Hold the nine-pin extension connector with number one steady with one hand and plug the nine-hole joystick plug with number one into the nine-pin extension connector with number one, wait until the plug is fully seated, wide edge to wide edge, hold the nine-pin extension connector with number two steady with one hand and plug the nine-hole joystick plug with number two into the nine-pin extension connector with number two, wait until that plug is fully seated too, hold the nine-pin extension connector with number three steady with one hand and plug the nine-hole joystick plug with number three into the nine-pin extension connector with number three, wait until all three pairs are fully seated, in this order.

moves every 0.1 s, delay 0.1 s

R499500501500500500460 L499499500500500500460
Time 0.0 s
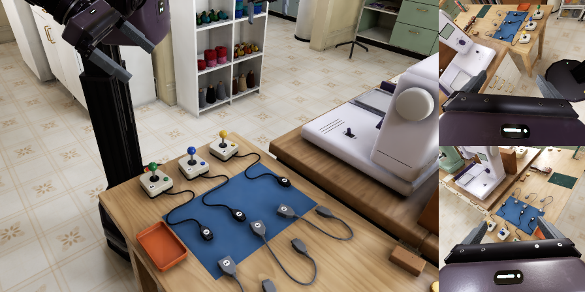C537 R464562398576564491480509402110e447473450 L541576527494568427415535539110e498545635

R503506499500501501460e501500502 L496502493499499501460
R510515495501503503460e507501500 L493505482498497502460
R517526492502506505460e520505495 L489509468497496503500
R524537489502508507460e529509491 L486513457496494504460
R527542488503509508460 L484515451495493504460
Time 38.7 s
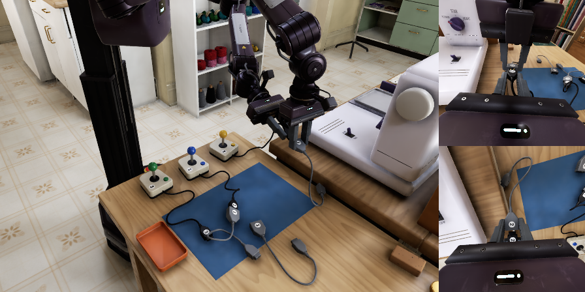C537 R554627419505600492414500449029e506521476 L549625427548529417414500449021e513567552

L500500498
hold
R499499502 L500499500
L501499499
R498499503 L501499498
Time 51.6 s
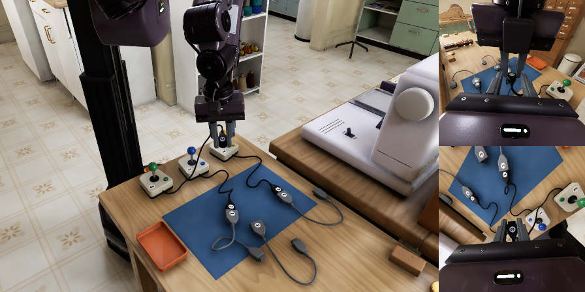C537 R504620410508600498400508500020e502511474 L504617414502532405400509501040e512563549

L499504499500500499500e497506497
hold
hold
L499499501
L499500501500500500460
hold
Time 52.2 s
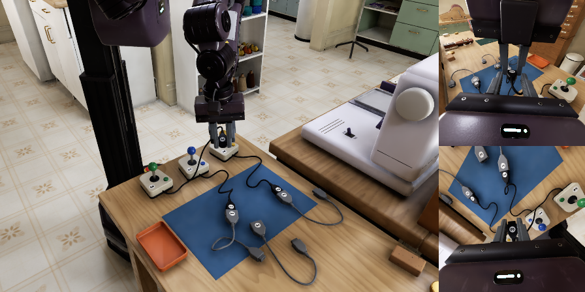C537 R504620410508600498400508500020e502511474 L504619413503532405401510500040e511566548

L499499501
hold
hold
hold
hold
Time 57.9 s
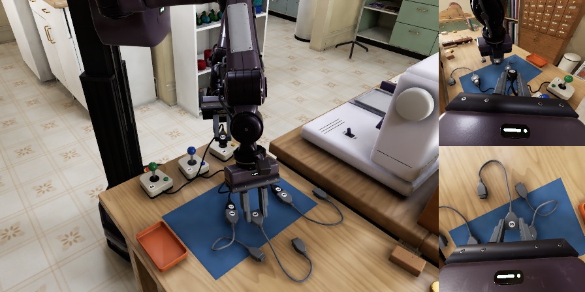C537 R522641373512594468405502470029e509536459 L504620415502532405400508501021e512566550

R474475538513513499500e493467505
R474475539513513499500e491468504
R475476539513512500500
R480479536510509500500
R486483532507506500500
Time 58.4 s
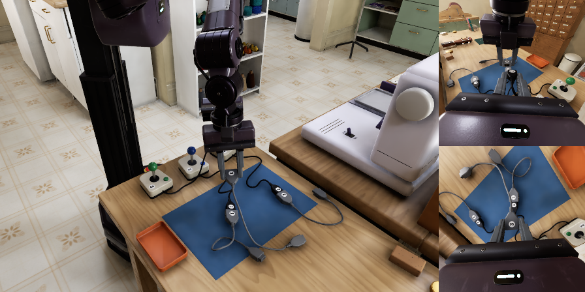C537 R508627393509599488401508494029e505518464 L504620413502532405400508501021e511566549

R492489525504504500500
R497493517
R499497509 L499499501
hold
R500499501
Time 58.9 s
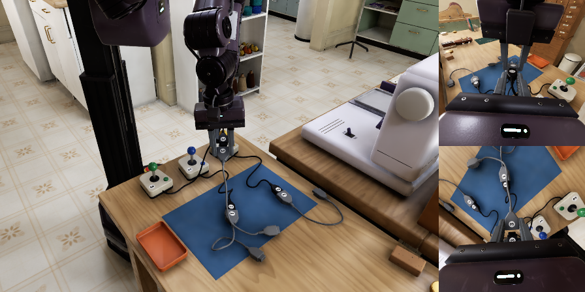C537 R504622404508599494400508501029e502512471 L504620414502532405400508501021e511566549

hold
hold
L498499500
L498500499
L498500498
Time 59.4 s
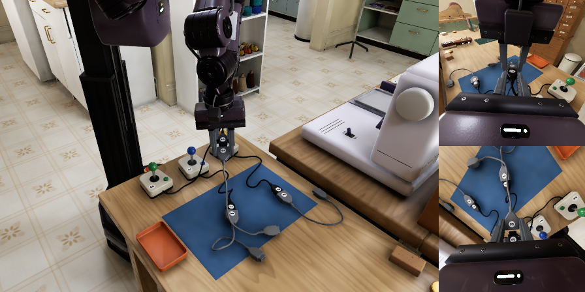C537 R505622404508599494400508501029e502512471 L504620413502532405400508501021e511566548

L499500498
L499500499
R499499502 L500500499
R499499503 L499500498
R499499505501499500500 L499501497e496507497
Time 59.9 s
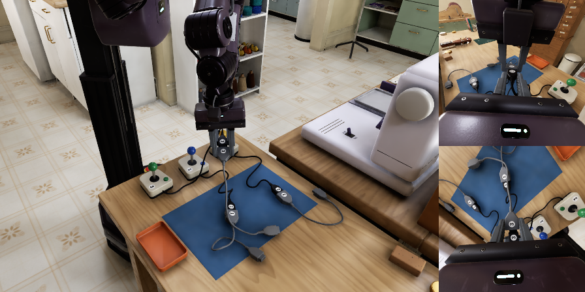C537 R505622404509599494400509501029e502512471 L504620412502532405400508501021e510567547

hold
R499498506502500500500
hold
hold
R499498505 L500499502499499500500
R499498504501500500500 L501498505
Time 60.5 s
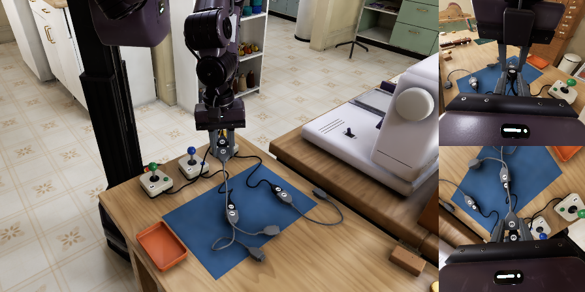C537 R505622404509599494400509500029e502512471 L504620411501532405400508501021e510568547

L501498504
hold
R499499500 L499499500
L499499499
R499499501 L499500499
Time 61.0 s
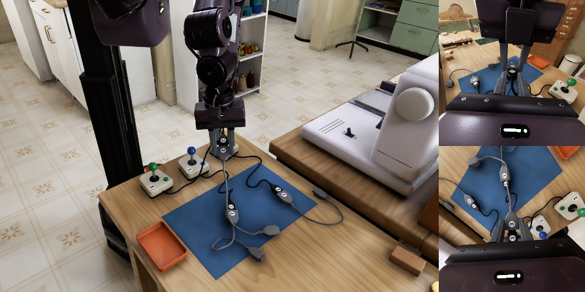C537 R505622404509599495400509500029e502512471 L505620412502531405400508500021e510568548

R499499502 L499500499
R499499503 L499500499
R499498504501500500500 L499500498
L499500498
R499499504
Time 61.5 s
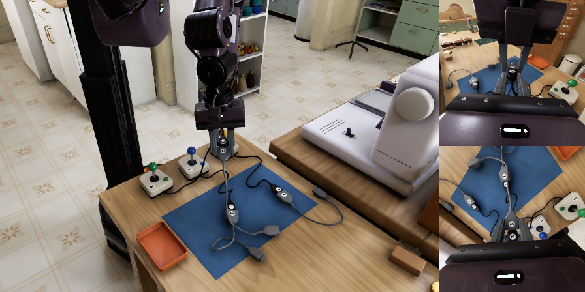C537 R505622404509599494400509500029e502512471 L504620411502531405400508501021e510569547

hold
L499500499
hold
R499498506 L499500497
R499498508502500500500 L499501495
R500498510503499500500 L499501494
R500498512504499500500 L499502494
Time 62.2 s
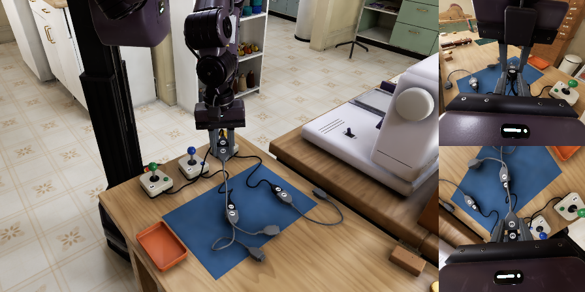C537 R505622404508599494400509501029e502512471 L504620411502531405400508501021e510569547

R500498512 L498501494
R499498513505500500500 L498501494
R499498513
hold
hold
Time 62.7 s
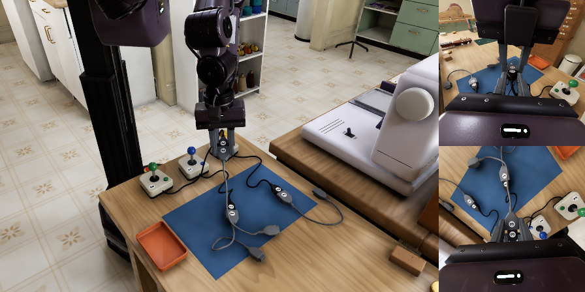C537 R505622404508599494400508501029e502512471 L504621411502531405400508501021e509569547

R500498510503499500500 L498501495
R499498507502500500500 L499500497
R499498503 L498499498
R499498500501500500500 L499499500500500500519
hold
hold
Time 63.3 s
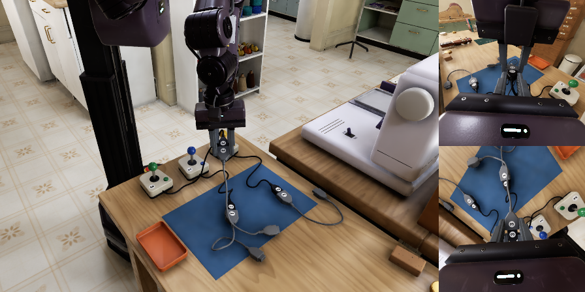C537 R505622404508600495400508500029e502512471 L504621410502531405400508501021e509569547

hold
hold
R498499501
hold
R499499501
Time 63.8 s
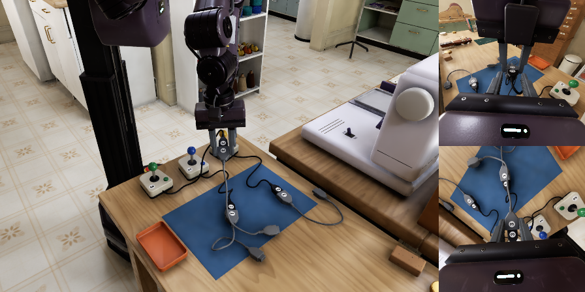C537 R505622404508600495400508500029e502512471 L504621410502531405400508501040e509569546

hold
hold
R500503491499500500500 L499494510
R502507481498499500500 L498489521
R507511478496495499500 L499485530
R514513478494490499500 L499481535
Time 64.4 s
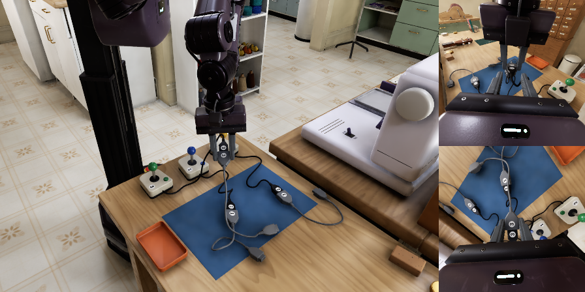C537 R505624400508599494400508500029e503514467 L504619415502531405400508500040e512567551

R518514481492487500500 L499483532
R520515484490486500500 L499487524501500500500
R521515485490486500500 L499492513
R521514484490486499500
R521515484490486499500
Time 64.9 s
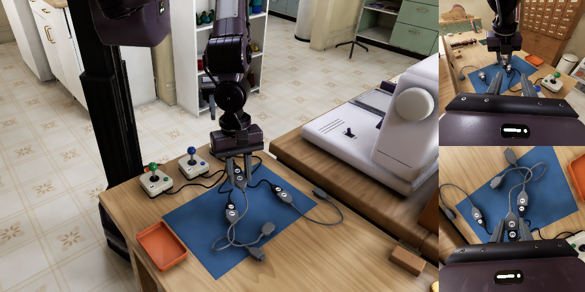C537 R516633389511598481403506475029e507525465 L504611429502532405400508500040e518561564

R521515485491486500500
R520514487491488500500
R516514490492490499500
R509515494495493499500e502515494
R503515498
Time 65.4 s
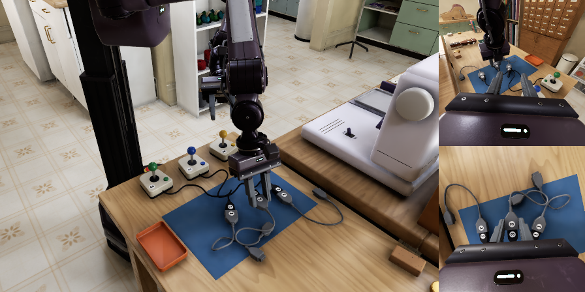C537 R527642381518593469412501452029e510536466 L504611428502532405400508500040e518561564

R500513500
R498510501500500500518
R499504501
hold
hold
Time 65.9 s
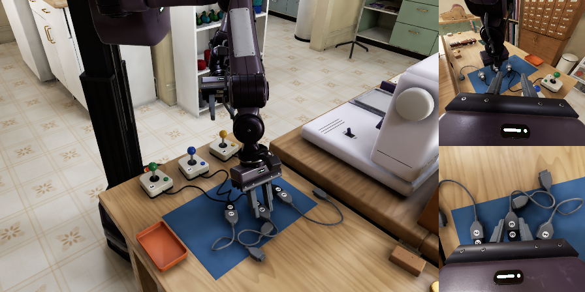C537 R528648380519593468414500449029e510540464 L504611428502532405400508500040e518561564

hold
hold
hold
hold
hold
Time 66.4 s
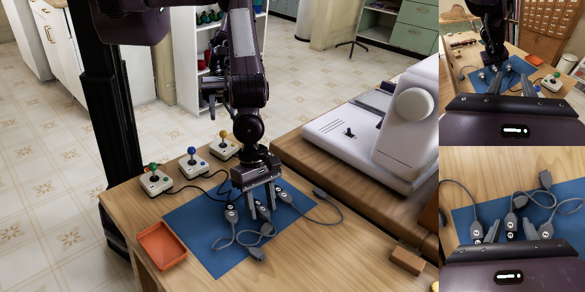C537 R528648380519593468414500449047e510540464 L504611428502532405400508500040e518561564

R498489502 L499489506
R498479503 L499477512
R497469505 L499466517
R496463506 L498460519
R496460506 L498464517
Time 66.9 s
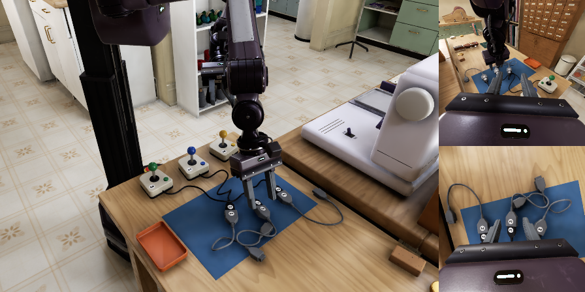C537 R528638381519593468414500449047e510535467 L504600434502532405400508500040e520556569

R497462505 L499473513
R497469504 L499485507
R498477503
R498487502
hold
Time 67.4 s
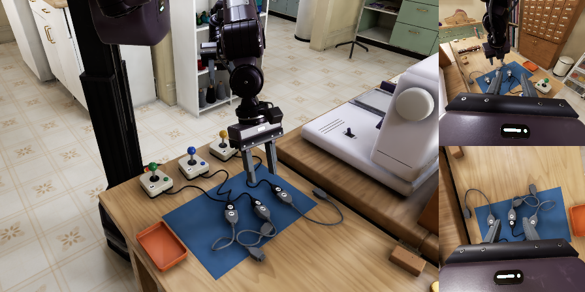C537 R526622383519593468414501449047e507525472 L504591438502533405400508500040e521549575

L499499501
hold
hold
hold
hold
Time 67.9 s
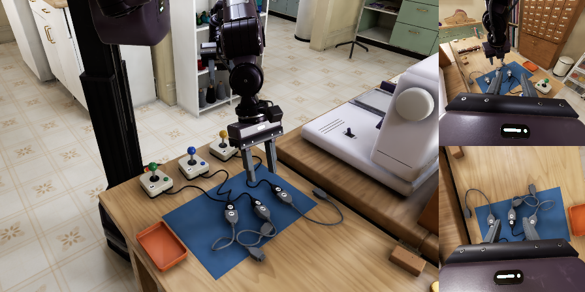C537 R526621383519593468414500449047e507524473 L504591438502532405400508500040e521549575

hold
hold
hold
hold
hold
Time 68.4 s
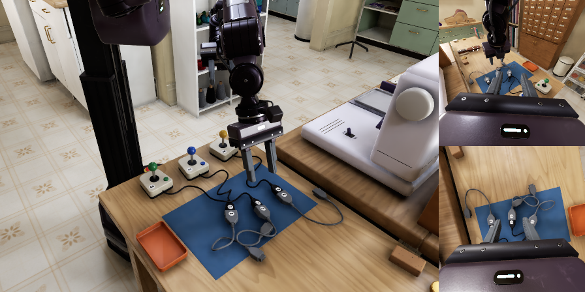C537 R526622383519593468414500449047e507524473 L504591438502532405400508500040e521549575

hold
hold
hold
hold
hold
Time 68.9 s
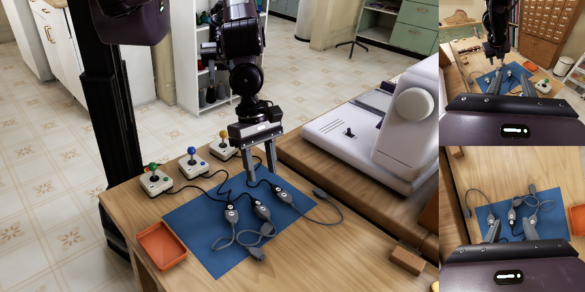C537 R526622383519593468414500449047e507524473 L504591438502532405400508500040e521549575

done
